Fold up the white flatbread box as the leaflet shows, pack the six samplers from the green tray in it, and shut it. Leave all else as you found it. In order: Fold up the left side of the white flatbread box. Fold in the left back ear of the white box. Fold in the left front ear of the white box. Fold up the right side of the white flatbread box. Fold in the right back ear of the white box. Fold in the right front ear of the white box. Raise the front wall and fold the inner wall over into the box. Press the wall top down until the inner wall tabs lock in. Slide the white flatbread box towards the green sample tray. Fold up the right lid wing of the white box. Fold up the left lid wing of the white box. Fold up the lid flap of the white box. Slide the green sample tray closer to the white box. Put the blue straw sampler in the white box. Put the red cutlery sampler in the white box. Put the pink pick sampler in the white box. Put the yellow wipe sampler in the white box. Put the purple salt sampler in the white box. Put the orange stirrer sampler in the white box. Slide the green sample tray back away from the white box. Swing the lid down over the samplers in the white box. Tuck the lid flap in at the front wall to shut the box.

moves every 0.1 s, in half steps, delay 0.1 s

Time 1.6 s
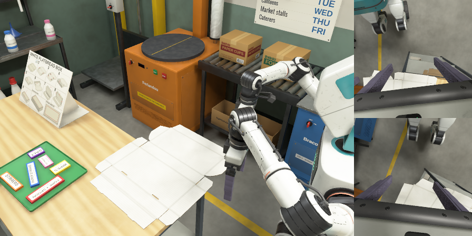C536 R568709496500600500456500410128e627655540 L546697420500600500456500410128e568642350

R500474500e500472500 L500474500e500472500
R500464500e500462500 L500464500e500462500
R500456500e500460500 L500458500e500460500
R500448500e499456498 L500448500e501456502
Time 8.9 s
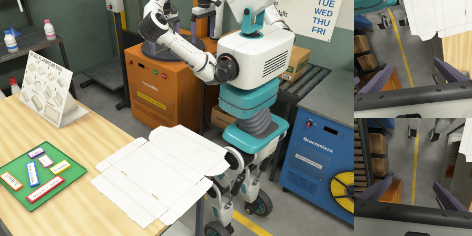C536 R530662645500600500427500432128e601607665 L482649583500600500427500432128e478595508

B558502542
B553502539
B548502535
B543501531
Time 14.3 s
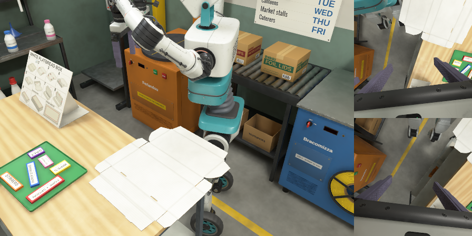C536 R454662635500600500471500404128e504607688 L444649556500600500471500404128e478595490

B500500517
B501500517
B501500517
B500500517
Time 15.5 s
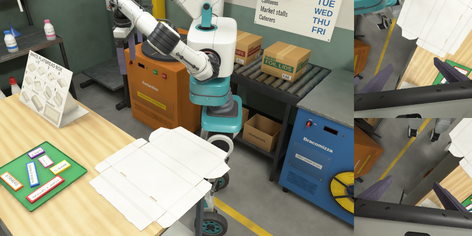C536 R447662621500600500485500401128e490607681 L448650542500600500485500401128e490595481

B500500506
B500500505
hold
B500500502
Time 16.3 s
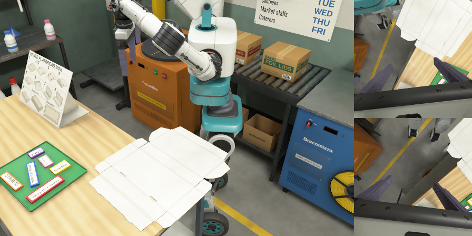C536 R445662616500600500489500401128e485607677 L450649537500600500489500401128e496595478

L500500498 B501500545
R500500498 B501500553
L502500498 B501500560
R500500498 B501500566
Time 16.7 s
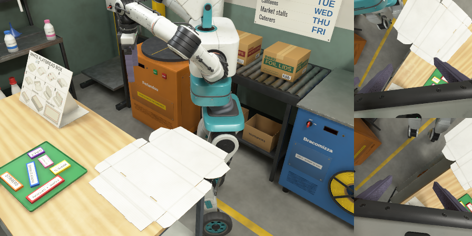C536 R441662600500600500504500400128e470607665 L457649523500600500504500400128e513595470

B501500570
B501500574
B501500577
B501500579
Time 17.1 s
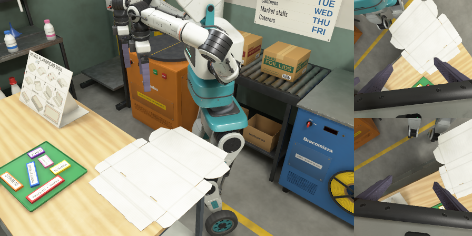C536 R439662576500600500526500403128e453607645 L473650504500600500526500403128e539595465

B502500580
B502500579
B501500576
B501501573
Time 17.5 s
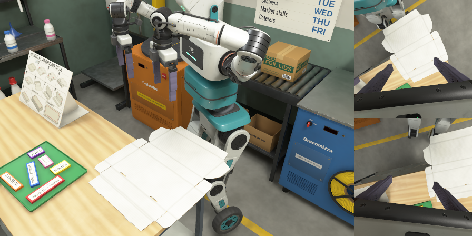C536 R444662549500600500548500413128e440607620 L493650488500600500548500413128e567595466

B501501569
B501500563
B501499556
B501500549
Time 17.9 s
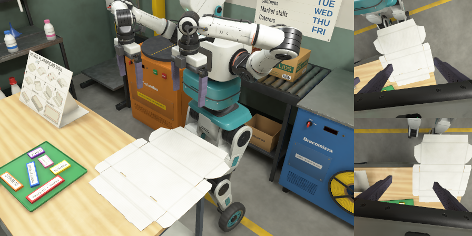C536 R452662530500600500564500423128e436607602 L512650479500600500564500423128e585595470

B501500541
B501500532
R499500501 B501500522
B500500513
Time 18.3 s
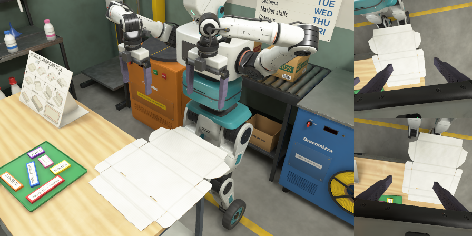C536 R459662517500600500574500432128e434607586 L526650474500600500574500432128e601595476

L497500500
hold
R499500501 L499500501
hold
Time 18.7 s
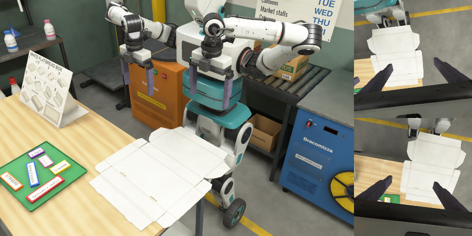C536 R460662516500600500575500433128e434607585 L527650474500600500575500433128e601595477

hold
R494536514500526500460 L476544494500524508460
R484570527500550500460 L452588489500550518460
R480584531500558500460 L443606487500558521460e502554460
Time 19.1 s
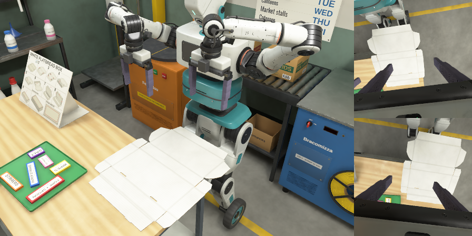C536 R459667518500600500565500424128e431609589 L524656474496600500566503425128e601600472

R481582530500560500460 L444602488499558523500e501552465
R484582533500560500460 L447602491500558524500e498556464
R483582532500558500460 L445602490500558524460e493560466
R481582530500558500460 L447602489500558524476e488562468
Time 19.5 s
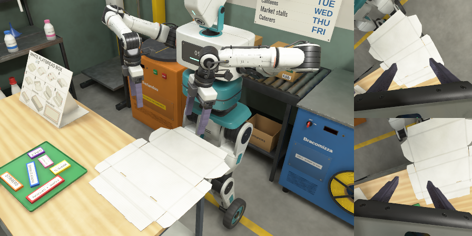C536 R455685525500600500525500403088e426615595 L511679471481598506525511404079e599612465

R481582530500560500460 L445602490500558524500e483562469
R483580532500560500460 L447602491499558525500e475564472
R483582532499558499460 L448602490497558524500e469568474
R481582533499558499478 L448602490497558524500e462570478
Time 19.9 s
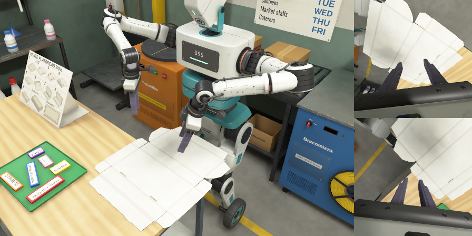C536 R451704532500600500480500402011e422620600 L500701470470594518479512403066e593626458

R481582533500560500500 L447600491500558524500e454574482
R483580532500560500500 L449600492500558524500e447584486
R486576529500554500500 L455596492499554523500e445580493
R489546518500534500500 L472562496498534515500e466552498
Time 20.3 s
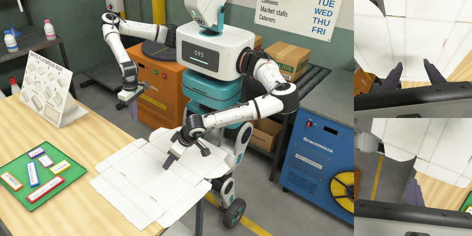C536 R447722539500600500440500420000e420627604 L489723468466588533438505422066e581643455

R495514507
hold
hold
R500538500 L501520499
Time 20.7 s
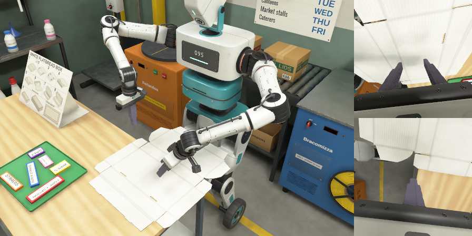C536 R446725541500600500432500427000e420628604 L487728468465586536431501428066e580645455

R500572500 L501538499
R500554500e500522479 L503544500
R500516500 L503540500501498499500
L503534500
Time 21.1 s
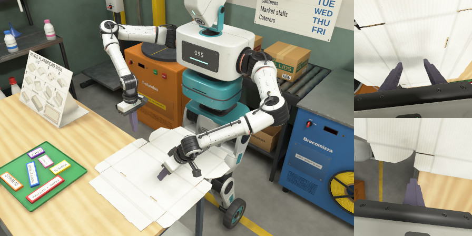C536 R446736541500600500432500427000e419632601 L487736467465586536431502428066e579650456

L501528501
L500524500
L501522501
L513518515e507500499
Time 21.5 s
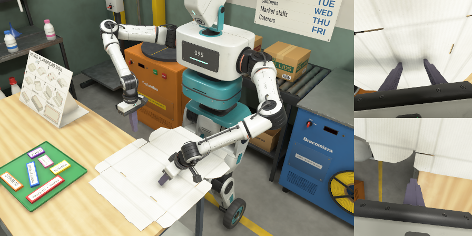C536 R446735541500600500432500427000e419632601 L487741468464586536431502427065e579652456

L527518530e517492498
L536518543
L540518545
L540518545502500496500
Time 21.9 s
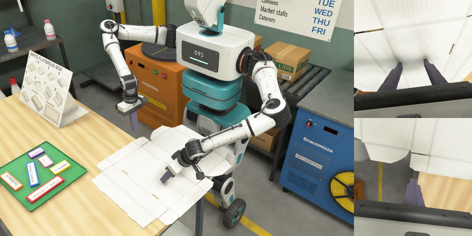C536 R446735541500600500432500427000e419632601 L491741473463586535432500427067e584650455

L539518543
L540518545
L539518540e514494501
L528518528
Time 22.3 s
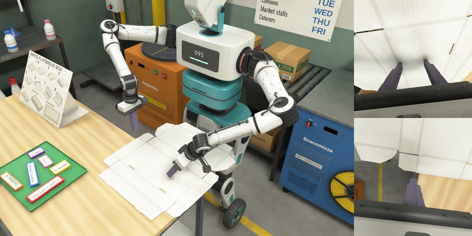C536 R446735541500600500432500427000e419632601 L497741481462586534433500426066e590648455

hold
hold
hold
R503526497e496530498 L509522508
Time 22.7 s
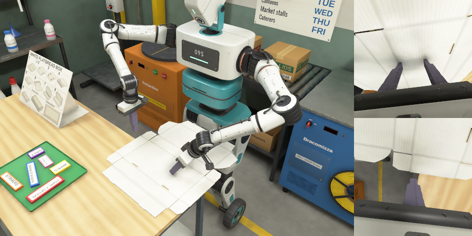C536 R446736541500600500432500427000e419632601 L498741482462586534432500426066e590647455

R504552496500502500500e496548487 L509526508
R506552495e500536482 L508530506
R509536489e503520479 L508534503
R512514487e504508480
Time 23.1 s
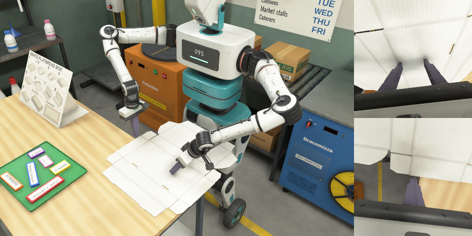C536 R448744540500600500431500427000e419640597 L498741482462586535432500426066e590648455

R514494485e504500486
R509474486
R512460484499500499500
R517456477 L507534505
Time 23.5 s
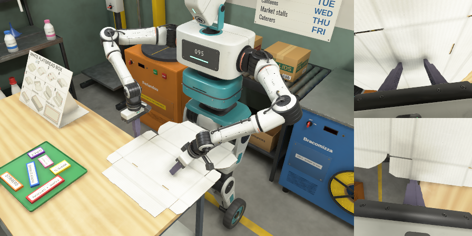C536 R449743539499600501431500427000e419639596 L498741482462586535432500426066e590648455

R521460470
R525466459
R524474449
R523484439
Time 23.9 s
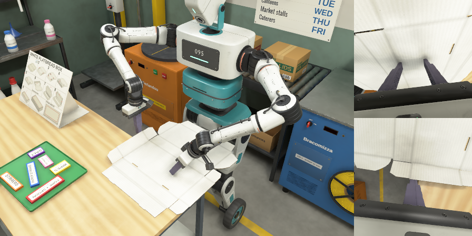C536 R452735536499600502431501427000e420635593 L498741482462586534433500426066e590648455

R522490443 L507534505500502494500
R523494447
R525500453
R529514461
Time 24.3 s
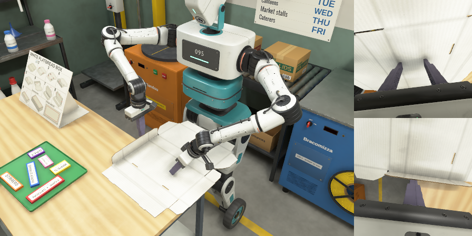C536 R458732524499600501431500427000e424635582 L498741482462586534433500426066e590648455

R527526468
R520530477
R514530482e513512475
R514536482
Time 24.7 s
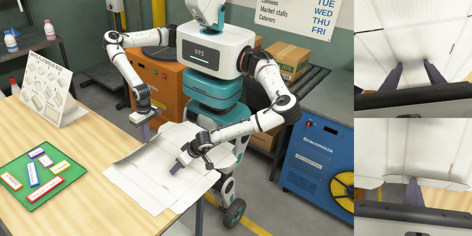C536 R462735519499600501431500428000e427637576 L498741482462586534433500426066e589648455

R512542484
R511540485
hold
hold
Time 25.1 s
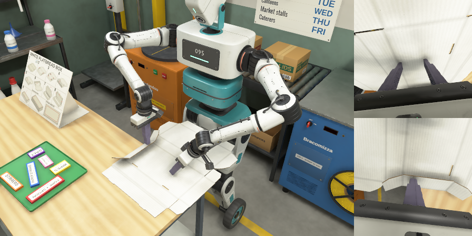C536 R463737518499600501431500428000e428638574 L498741482463586534433500426066e589648455

hold
hold
hold
hold
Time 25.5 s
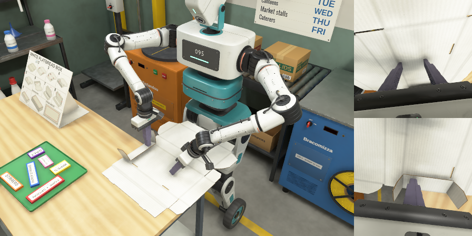C536 R464739517499600501431500427000e428639574 L498741482462586534433500426066e590648455

hold
hold
R493498504
R478478517
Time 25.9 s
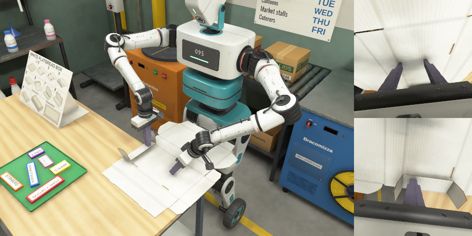C536 R464738518499600500431500427000e428638575 L498741482462586534433500426066e590648455

R461472532
R456476544
R466496558
R481514565
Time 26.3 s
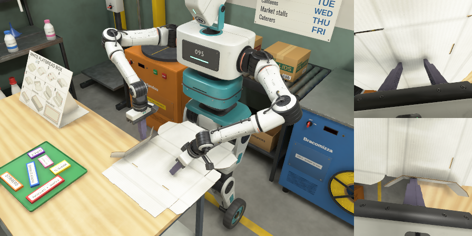C536 R456733525500600500431499427000e422635587 L498741482462586534433500426066e590648455

R502522560
R521522548e495500518
R536520535
R544516519
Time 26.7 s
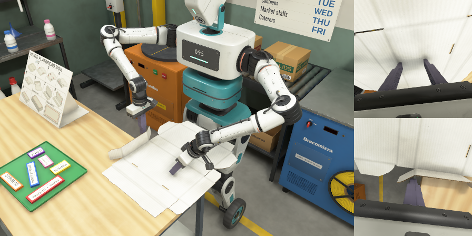C536 R459737538500600500431500427000e420636593 L498741482462586534433500426066e590648455

R549514501
R550510484
R546506467
R538504458
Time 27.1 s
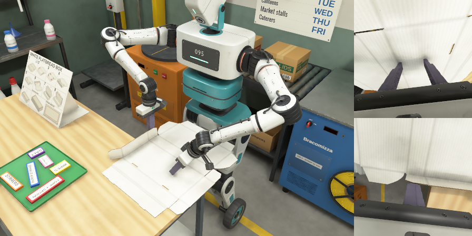C536 R468739538499600500431499427000e422637586 L498741482462586534433500426066e590648455

R520498447
R505492442
R486490443
R470490449
